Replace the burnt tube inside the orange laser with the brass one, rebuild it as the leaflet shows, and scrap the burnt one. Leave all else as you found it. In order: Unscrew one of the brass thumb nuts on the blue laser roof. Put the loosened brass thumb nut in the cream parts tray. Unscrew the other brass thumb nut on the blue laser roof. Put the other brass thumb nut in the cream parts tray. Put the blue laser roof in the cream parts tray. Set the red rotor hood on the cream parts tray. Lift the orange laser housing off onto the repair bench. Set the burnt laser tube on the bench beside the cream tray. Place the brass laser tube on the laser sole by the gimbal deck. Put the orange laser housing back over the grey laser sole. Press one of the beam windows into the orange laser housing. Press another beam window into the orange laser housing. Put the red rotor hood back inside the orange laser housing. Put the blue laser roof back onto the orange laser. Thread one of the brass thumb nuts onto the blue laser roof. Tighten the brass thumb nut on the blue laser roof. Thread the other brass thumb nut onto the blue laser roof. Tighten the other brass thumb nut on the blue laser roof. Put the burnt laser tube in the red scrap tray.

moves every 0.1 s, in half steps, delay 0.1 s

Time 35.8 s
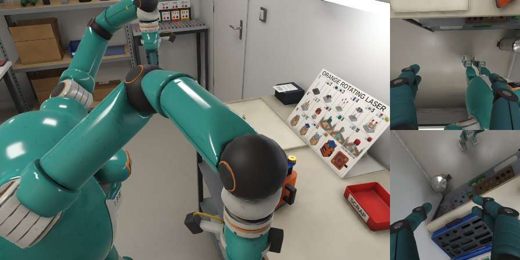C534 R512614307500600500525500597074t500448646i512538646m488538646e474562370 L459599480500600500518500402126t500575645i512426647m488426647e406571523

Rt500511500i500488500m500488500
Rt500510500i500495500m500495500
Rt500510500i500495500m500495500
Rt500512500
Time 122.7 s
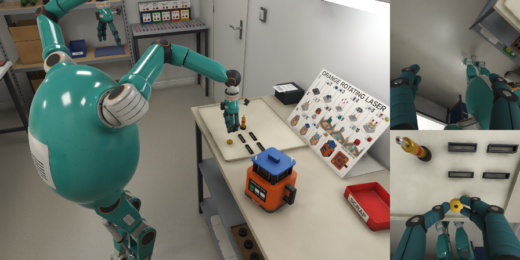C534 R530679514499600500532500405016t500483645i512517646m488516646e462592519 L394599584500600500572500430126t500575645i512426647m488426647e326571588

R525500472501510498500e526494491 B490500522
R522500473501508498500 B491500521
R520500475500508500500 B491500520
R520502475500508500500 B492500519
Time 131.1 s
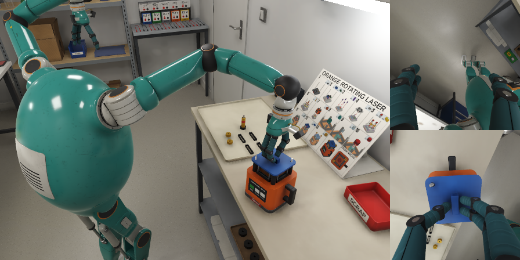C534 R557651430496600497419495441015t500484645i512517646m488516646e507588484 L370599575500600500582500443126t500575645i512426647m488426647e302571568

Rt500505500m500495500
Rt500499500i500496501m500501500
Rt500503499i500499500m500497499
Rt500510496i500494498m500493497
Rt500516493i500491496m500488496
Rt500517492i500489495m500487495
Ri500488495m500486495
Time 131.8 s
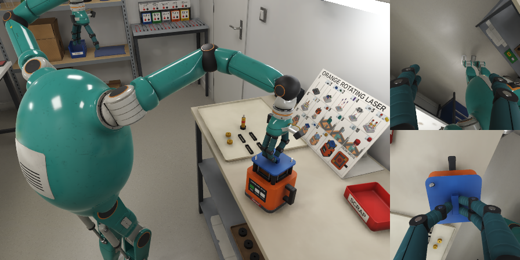C534 R557651430496600497419495441009t500488645i512514646m488514647e507588484 L370599575500600500582500443126t500575645i512426647m488426647e302571568

Rm500487495
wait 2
R500484500
R500468500
R499458504
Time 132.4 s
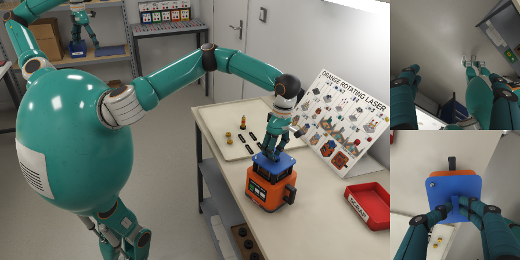C534 R557649430496600497419495441009t500488645i512514646m488513646e507587484 L370599575500600500582500443126t500575645i512426647m488426647e302571568

R497460510
R493472531
R486484556
R480492582500498500500
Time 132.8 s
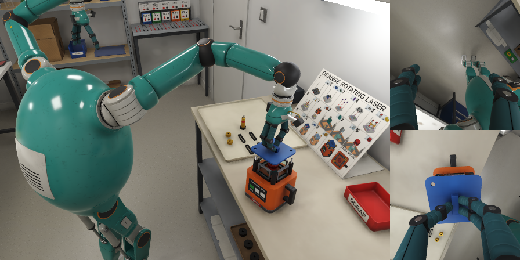C534 R556642434496600498419496441009t500488645i512514646m488513646e505583486 L370599574500600500582500443126t500575645i512426647m488426647e302571568

R477496595
R474500603500500500500
R474500605
R474504605
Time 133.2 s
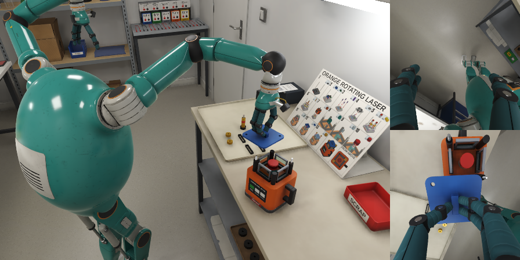C534 R551641455497600497420496441009t500488645i512514646m488513646e494584498 L370599575500600500582500443126t500575645i512426647m488426647e302571568

R474510603
R474518603
R474524603
R475528601
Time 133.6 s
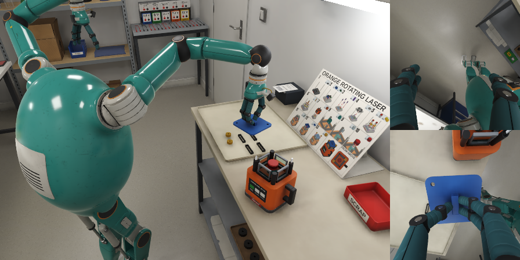C534 R545644477496600497420495441009t500488645i512514646m488513646e482587509 L370599575500600500582500443126t500575645i512426647m488426647e302571568

R475530599
R475530599
R475530601
R475530601
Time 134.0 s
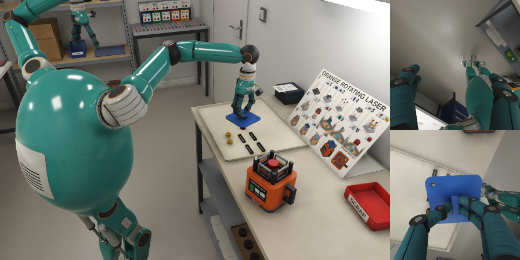C534 R540650499496600497420495441009t500488645i512514646m488513646e471593516 L370599575500600500582500443126t500575645i512426647m488426647e302571568

R475528601501500498500
R475528599
R475530599
R475530599
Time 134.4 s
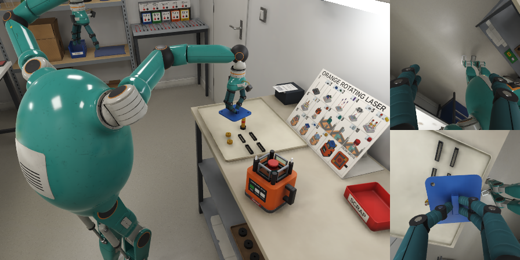C534 R534657520497600497420495441009t500488645i512514646m488513646e463598520 L370599575500600500582500443126t500575645i512426647m488426647e302571568

R475530599
R476534597
R478544591
R485566566
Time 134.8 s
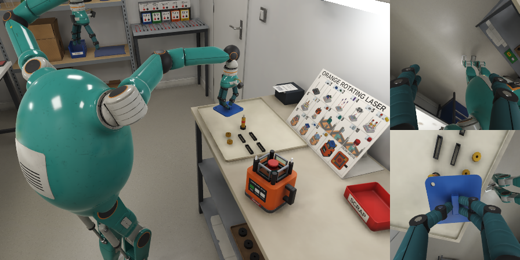C534 R529664541496600496420495441009t500488645i512514646m488513646e460603521 L370599575500600500582500443126t500575645i512426647m488426647e302571568

R493582540502500499500e507536498
R497584516
R499568504
R500552500
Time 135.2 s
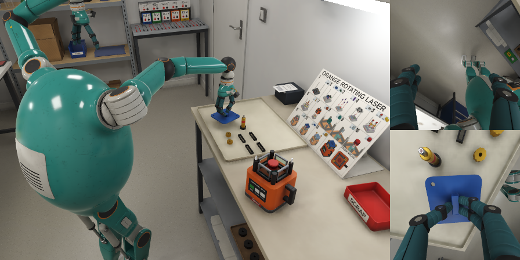C534 R527681549497600497419495441009t500488645i512514646m488513646e462611521 L370599575500600500582500443126t500575645i512426647m488426647e302571568

R500534500
R500526500
R500522500
hold
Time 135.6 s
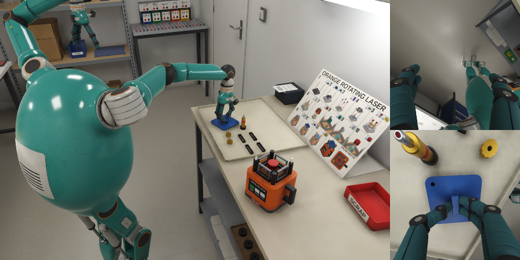C534 R527689549497600497419496441009t500488645i512514646m488513646e462616520 L370599575500600500582500443126t500575645i512426647m488426647e302571568

hold
hold
R500502500
R500504500
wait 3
Rt500511495i500490496m500490496
Rt500504499i500497499m500497499
Rt500499500i500501500m500501500
Rt500498500i500502500m500502500
Rt500497500i500503500m500503500
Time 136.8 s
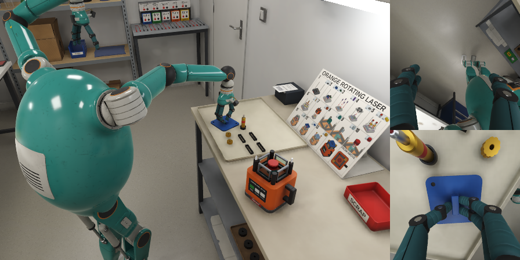C534 R527689549497600497419496441011t500486646i512515646m488515647e463617520 L370599575500600500582500443126t500575645i512426647m488426647e302571568

Rt500496500i500504500m500504500
Rt500493500i500505500m500505500
Ri500503500
Rt500496500m500502500
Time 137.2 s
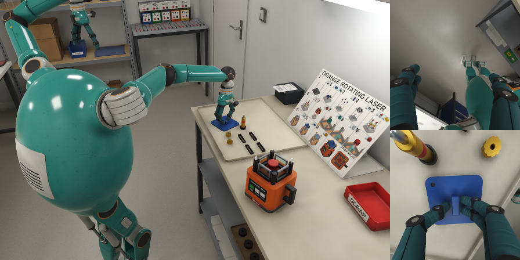C534 R527690549497600497419496441021t500481646i512519646m488519647e463617520 L370599575500600500582500443126t500575645i512426647m488426647e302571568

Rt500499500
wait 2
R500484500
R501466498500502500500t500496500i500505500m500504500
R503450490500512500500t500494500i500506500m500506500
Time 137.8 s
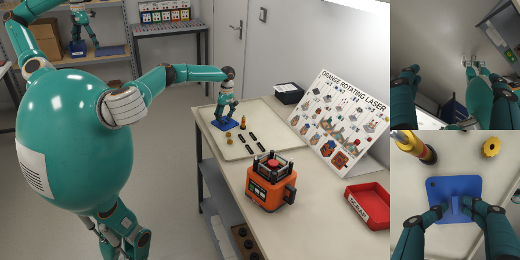C534 R527689549497600497419496441024t500479646i512520646m488520647e463616520 L370599575500600500582500443126t500575645i512426647m488426647e302571568

R505448474500522500500i500506500
R513450449500532500500
R517458426500540500500
R522460411500548500500
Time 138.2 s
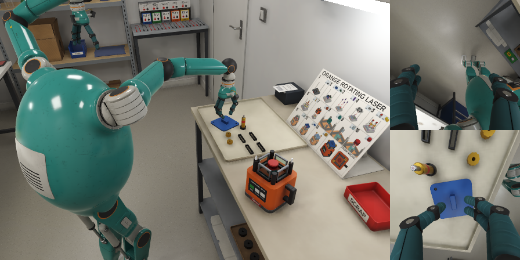C534 R528678543497600498412496453035t500473646i512525646m488525647e461610521 L370599575500600500582500443126t500575645i512426647m488426647e302571568

R523458405500554500500
R525458401500556500500
R525458401498556499500
R524458403498556501500e528470489
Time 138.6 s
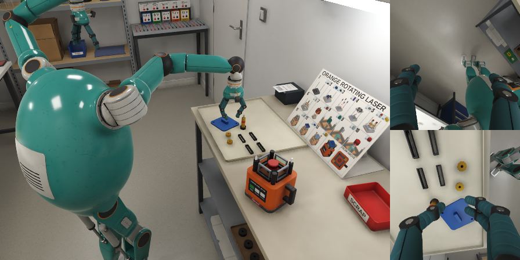C534 R533669523497600500401497490036t500473646i512526646m488526647e461605521 L370599575500600500582500443126t500575645i512426647m488426647e302571568

R524460403499556502500e535468487
R525460401500554500500
R525460401498554499500
R524456403498556499500
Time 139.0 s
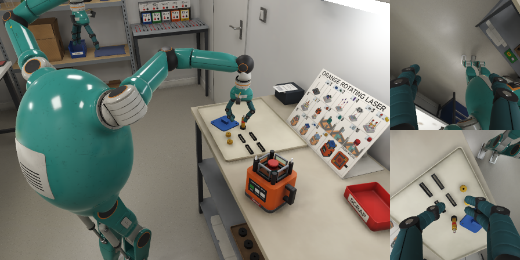C534 R539660502497600502405496531036t500473646i512526646m488526647e468599518 L370599575500600500582500443126t500575645i512426647m488426647e302571568

R524458403500556500500
R525460401500556500500
R525460401498556499500
R523462400498556499500
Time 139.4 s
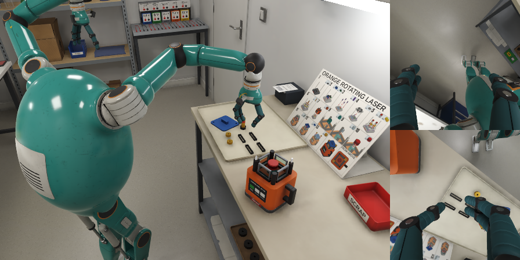C534 R544651481498600503426496567036t500473646i512526646m488526647e479594513 L370599575500600500582500443126t500575645i512426647m488426647e302571568

R523466400500556500500
R526476397500556500500
R527488393498556499500
R527496393498556499500
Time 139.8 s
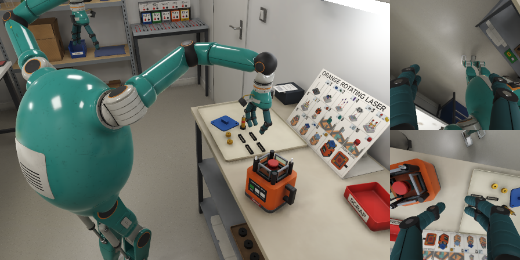C534 R549643459499600503460497592036t500473646i512526646m488526647e491590503 L370599575500600500582500443126t500575645i512426647m488426647e302571568

R526498397498556499500
R523500407500552500500
R519502420500544500500
R514506444498528499500
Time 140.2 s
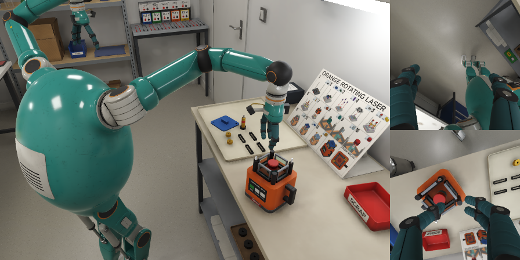C534 R555643438500600503501497600036t500473646i512526646m488526647e504591490 L370599575500600500582500443126t500575645i512426647m488426647e302571568

R509510469498514499500
R503508488
R501502498501502498500
hold
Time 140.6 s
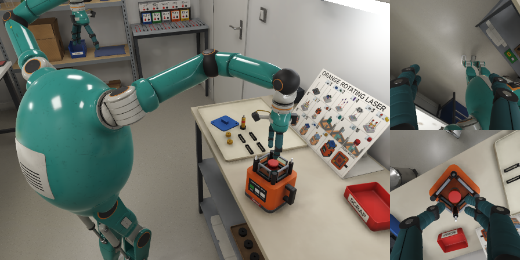C534 R557644429500600502515498599036t500473646i512526646m488526647e509592484 L370599575500600500582500443126t500575645i512426647m488426647e302571568

hold
R500516500
R502534501
R502544499
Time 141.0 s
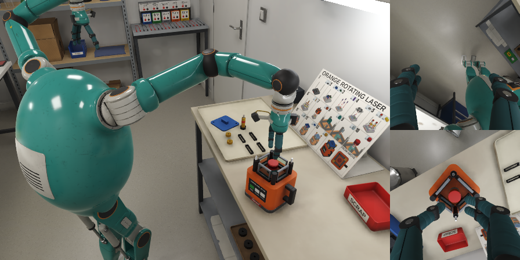C534 R557645429501600503515497599036t500473646i512526646m488526647e509593484 L370599575500600500582500443126t500575645i512426647m488426647e302571568

R502546499
R502540501
R499530502
R500516500
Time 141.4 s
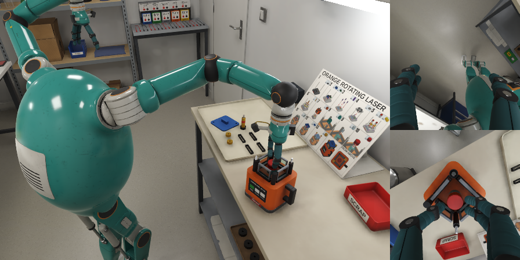C534 R557655429501600503515497599036t500473646i512526646m488526647e509597485 L370599575500600500582500443126t500575645i512426647m488426647e302571568

hold
hold
Rt500504500i500496500m500496500
Rt500505500i500495500m500495500
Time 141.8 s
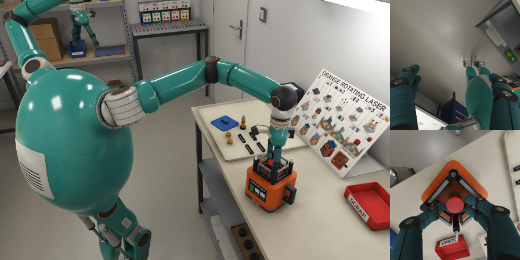C534 R557657429501600503515497599036t500473646i512526646m488526647e509599485 L370599575500600500582500443126t500575645i512426647m488426647e302571568

Rt500505500m500495500
Rt500505500i500495500m500495500
Rt500502499i500498499m500499499
Rt500506498i500495499m500496499
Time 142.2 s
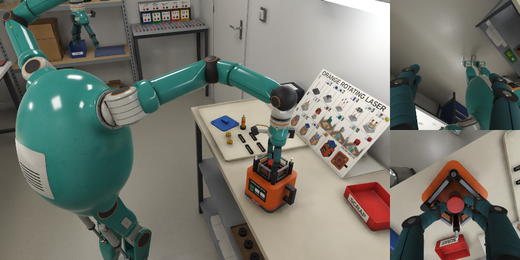C534 R557657429501600503515497599028t500477646i512523647m488521647e509599485 L370599575500600500582500443126t500575645i512426647m488426647e302571568

Rt500510496i500493497m500494497
Rt500511496i500492498m500493498
Rt500511497i500491498m500492498
hold
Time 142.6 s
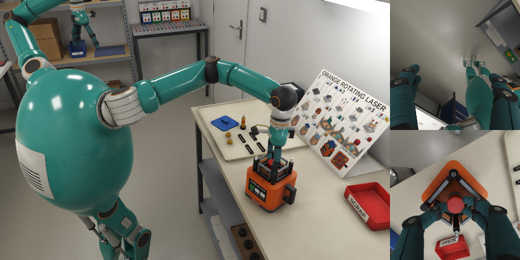C534 R557657429501600503515497599026t500478645i512522646m488520646e509599485 L370599575500600500582500443126t500575645i512426647m488426647e302571568

hold
R500482500i500491497
R500462500
R499446502
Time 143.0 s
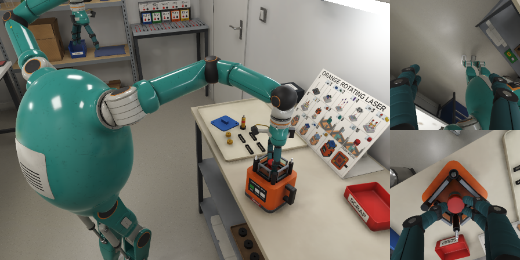C534 R557656429501600503515497599026t500478645i512522647m488520646e509598485 L370599575500600500582500443126t500575645i512426647m488426647e302571568

R499436502
R498434508
R492440521
R481456553e467474536
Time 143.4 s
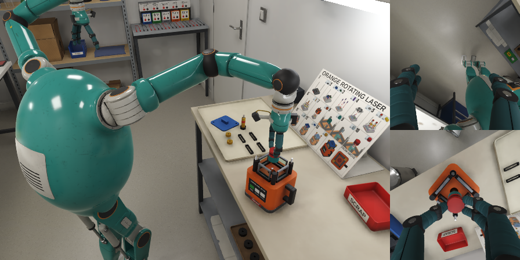C534 R557643430501600503515497599025t500478645i512522646m488520646e508591484 L370599575500600500582500443126t500575645i512426647m488426647e302571568

R472476581e451486561
R467496599e441504573
R464514604499500502500e437518573
R468536597
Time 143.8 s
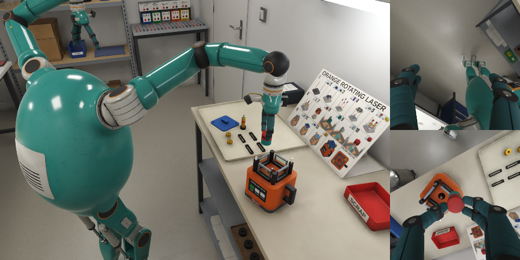C534 R552637445501600502515497599026t500478645i512522646m488520646e499589495 L370599575500600499582500443126t500575645i512426647m488426647e302571568

R471560587
R473576580
R476580574
R477582572500500500500
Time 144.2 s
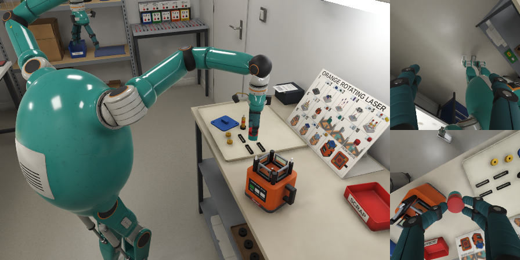C534 R545648465501600502515498599026t500478645i512522646m488520646e486597508 L370599575500600500582500443126t500575645i512426647m488426647e302571568

R475584572
R476584570
R478580569
R482570555
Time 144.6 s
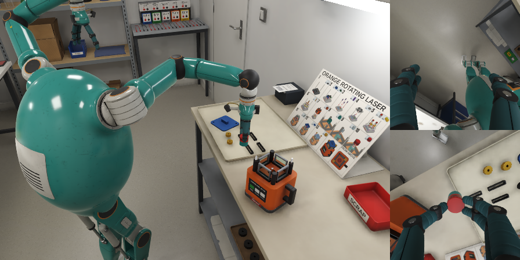C534 R540666480500600502515498599026t500478645i512522646m488520646e475608516 L370599575500600500582500443126t500575645i512426647m488426647e302571568

R486558540
R494548521
R498538508
R500530500
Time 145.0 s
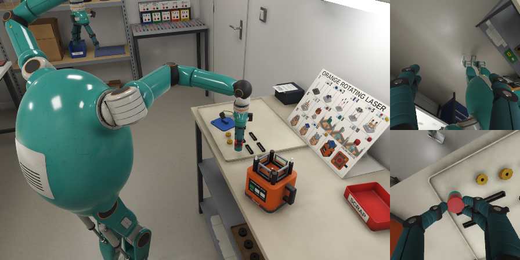C534 R537680489500600502515498599026t500478645i512522646m488520646e469616518 L370599575500600500582500443126t500575645i512426647m488426647e302571568

R500522500
R500512500
hold
hold
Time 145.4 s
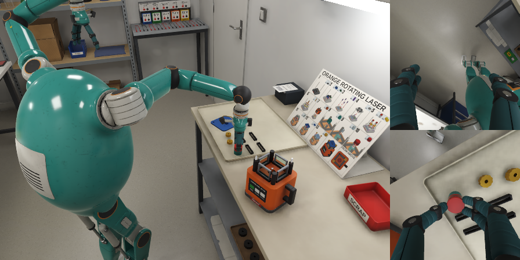C534 R537685489500600502515498599025t500478645i512522646m488520646e469619518 L370599575500600500582500443126t500575645i512426647m488426647e302571568

R501502498t500505498i500496499m500497499
Rt500500499i500499500m500499500
Rt500498500i500501500m500502500
Rt500497500i500503500m500503500
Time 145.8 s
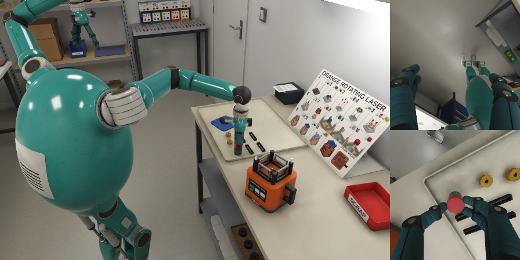C534 R537685489500600502515498599027t500477645i512522647m488520646e469619518 L370599575500600500582500443126t500575645i512426647m488426647e302571568

Rt500497500i500504500m500504500
hold
Rt500498500i500501500m500503500
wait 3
R499484502
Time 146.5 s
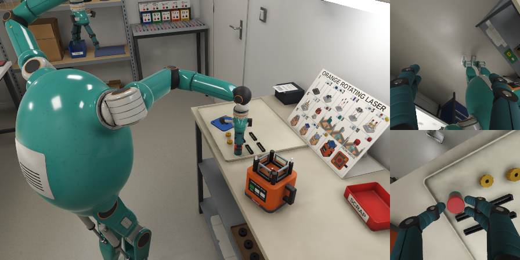C534 R537685489500600502515498599035t500473645i512526647m488525646e469619518 L370599575500600500582500443126t500575645i512426647m488426647e302571568

R500466500t500496500i500504500m500505500
R502448494500504500500t500487500i500513500m500513500e504464501
R504438485500510500500t500479500i500521500m500521500
R510424472500518500500t500474500i500526500m500526500
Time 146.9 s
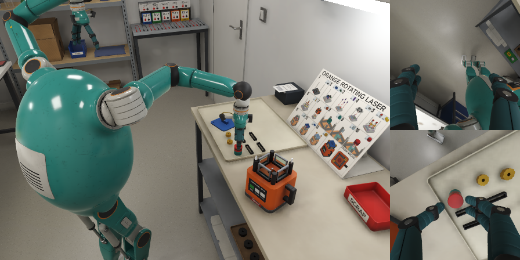C534 R537678489500600502516498599043t500469645i512529647m488529646e469615518 L370599575500600500582500443126t500575645i512426647m488426647e302571568

R513414462500526500500t500473500i500528500m500528500
R515406456500528500500t500471500i500528500m500529500
R514406452498530501500t500474497i500527497m500527497
R518412445498530501500t500485497i500518496
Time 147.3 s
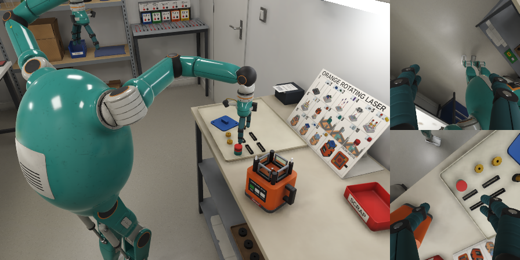C534 R539660481501600502532497595106t500438646i512561648m488561647e474604516 L370599575500600500582500443126t500575645i512426647m488426647e302571568

R523422436500530500500t500490497
R528448419500530500500t500495498
R534472406499530502500t500498499
R535490400498528501500
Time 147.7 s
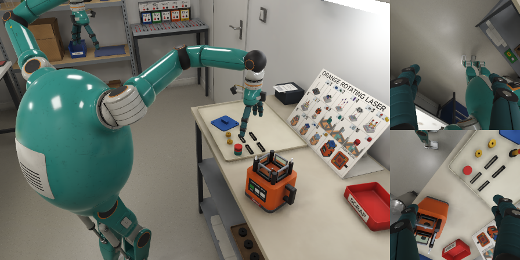C534 R544644467501600502553498585126t500420643i512578644m488579644e484595510 L370599575500600500582500443126t500575645i512426647m488426647e302571568

R536498398498528499500e567490442
R534502397500528500500
R533502399500528500500
R532502409498526499500
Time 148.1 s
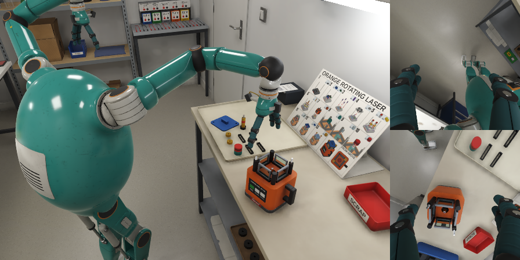C534 R552643445500600501570499572126t500421643i512579644m488579644e499593496 L370599575500600500582500443126t500575645i512426647m488426647e302571568

R526502424498522499500
R516510453499514498500
R509518478
R504514495
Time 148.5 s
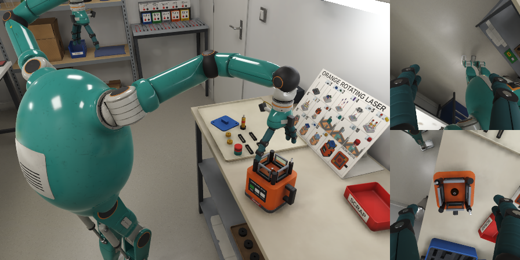C534 R557644429500600501580499560126t500421643i512579644m488579644e508594485 L370599574500600500582500443126t500575645i512426647m488426647e302571568

R500504500500500500500
hold
R500500500
R500504500
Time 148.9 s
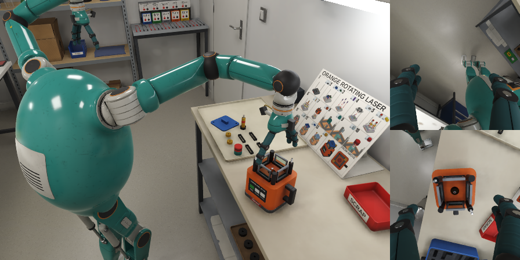C534 R557646428501600500581499559126t500421643i512579644m488579644e509595484 L370599575500600500582500443126t500575645i512426647m488426647e302571568

R500518500
R500536500
R502560501
R502574499
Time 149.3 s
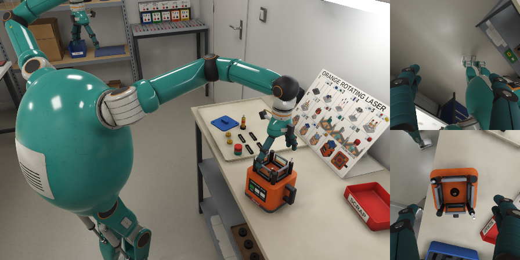C534 R558651428501600500580499559126t500421643i512579644m488579644e509597484 L370599575500600500582500443126t500575645i512426647m488426647e302571568

R502570499
R501558498
R500544500
R500532500
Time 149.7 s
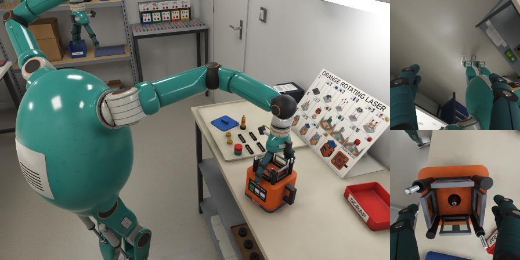C534 R558665428501600500581499559126t500421643i512579644m488579644e510604485 L370599575500600500582500443126t500575645i512426647m488426647e302571568

R499516502
hold
R500500500
Rt500506503i500498502m500494503
Rt500514503i500490503m500486502
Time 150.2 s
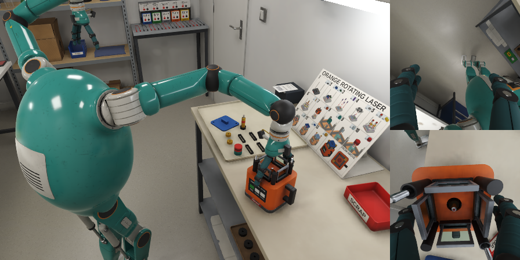C534 R558668428501600500581499559126t500421643i512579644m488579644e510607485 L370599575500600500582500443126t500575645i512426647m488426647e302571568

Ri500489503m500486502
Rt500508501i500489502m500494501
Rt500495500i500496501
Rt500507505i500489503m500487503
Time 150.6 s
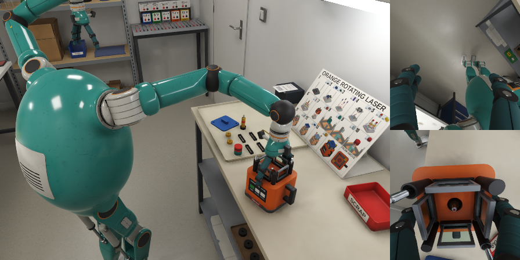C534 R558669428501600500581499559124t500429645i512571646m488570646e510607485 L370599575500600500582500443126t500575645i512426647m488426647e302571568

Rt500520507i500481504m500478504
Rt500533507i500476504m500473503
Rm500476503
Rm500476503
